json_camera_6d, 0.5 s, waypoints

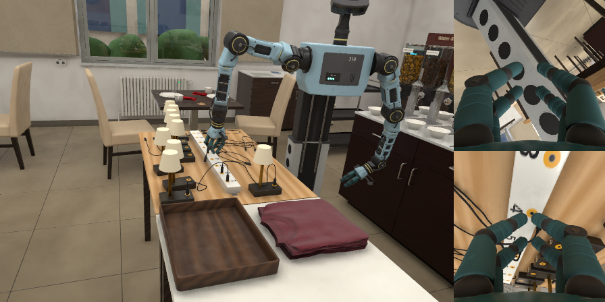R -65 -10 1625, -14 82 56, -83 21 -51, 4, tips 18 -10 131, 19 10 131, -19 10 131, -19 -10 131. L 684 183 1889, -81 55 20, -39 -26 -88, 17, tips 19 17 131, 19 -17 131, -19 -16 131, -19 17 131. Base. Camera 1465, 7 -93 -36
{"right": {"position": [-0.065, -0.010, 1.625], "rotation": [0.534, 0.542, -0.650, -0.833, 0.205, -0.513], "gripper": 0.004, "thumb": [0.018, -0.010, 0.131], "index": [0.019, 0.010, 0.131], "middle": [-0.019, 0.010, 0.131], "ring": [-0.019, -0.010, 0.131]}, "left": {"position": [0.684, 0.183, 1.889], "rotation": [0.430, 0.796, -0.426, -0.389, -0.262, -0.883], "gripper": 0.017, "thumb": [0.019, 0.017, 0.131], "index": [0.019, -0.017, 0.131], "middle": [-0.019, -0.016, 0.131], "ring": [-0.019, 0.017, 0.131]}, "base": [0.000, 0.000, 0.000]}

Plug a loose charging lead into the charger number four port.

{"right": {"position": [-0.067, -0.013, 1.624], "rotation": [0.532, 0.543, -0.649, -0.834, 0.206, -0.512], "gripper": 0.004, "thumb": [0.018, -0.010, 0.131], "index": [0.019, 0.010, 0.132], "middle": [-0.019, 0.010, 0.132], "ring": [-0.019, -0.010, 0.131]}, "left": {"position": [0.684, 0.183, 1.889], "rotation": [0.430, 0.796, -0.426, -0.389, -0.262, -0.883], "gripper": 0.018, "thumb": [0.019, 0.016, 0.131], "index": [0.019, -0.017, 0.131], "middle": [-0.019, -0.017, 0.131], "ring": [-0.019, 0.017, 0.131]}, "base": [0.000, 0.000, 0.000]}
